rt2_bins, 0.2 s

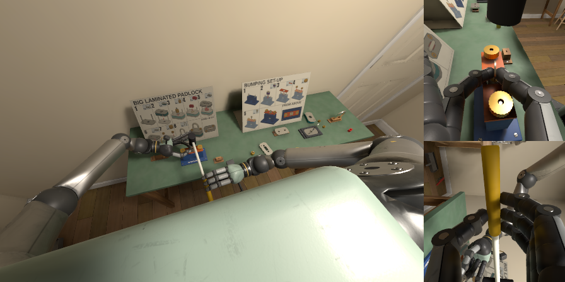R 265 -45 1036, -5 100 -7, -12 6 99, 12, tips 0 -16 145, 23 15 146, 0 14 146, -23 13 147. L 485 -5 954, -17 -94 -30, -98 19 -4, 0, tips 0 9 145, 23 -89 140, 0 -6 146, -23 -88 141. Base. Head -16 58. Camera 119 -20 1600, 50 -15 -85, -28 -96 0

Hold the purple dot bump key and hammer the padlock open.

0 128 128 128 128 128 128 254 128 128 128 128 128 128 128 128 128 128 128 128 129 128 127 128 128 128 255 128 128 128 128 128 128 128 128 128 128 128 128 128 128 128 128 128
